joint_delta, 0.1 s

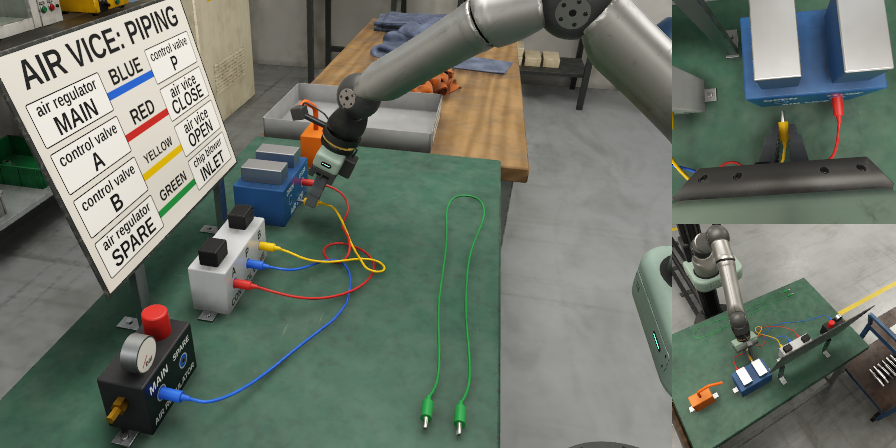R joints -2 45 -15 83 24 33 -24, 720 -82 50, 38 -1 -93, 0 -100 1, 12. Torso joints 462. Camera 450 863 567, 20 -84 -50, -97 -24 1

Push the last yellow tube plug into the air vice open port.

R500508499486499507504488
